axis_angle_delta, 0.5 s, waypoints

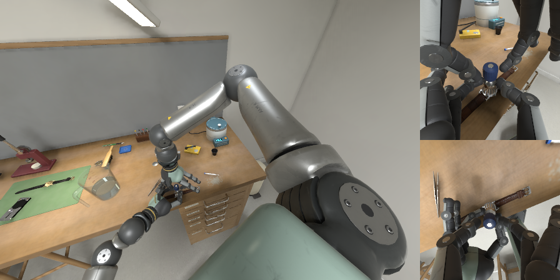R 484 -149 75, 0 0 -100, -67 -74 0, 31, tips 0 -26 145, 23 102 129, 0 23 147, -23 102 129. L 482 -142 41, 37 -84 -41, -92 -39 -4, 20, tips 0 19 145, 23 -78 145, 0 -18 146, -23 -78 145. Base. Head -39 41. Camera 120 -54 667, 58 -47 -66, -63 -78 0

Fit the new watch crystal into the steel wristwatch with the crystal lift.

right position: 0.0 0.0 0.0; gripper: 0.5; thumb: 0.0 1.1 -0.2; index: 0.0 -0.2 0.2; middle: 0.0 -1.5 -0.4; ring: 0.0 -0.2 0.2
left gripper: 0.5; thumb: 0.0 -2.4 -1.1; index: 0.0 0.0 0.0; middle: 0.0 3.7 -2.2; ring: 0.0 0.0 0.0
base: 0.0 0.0 0.0
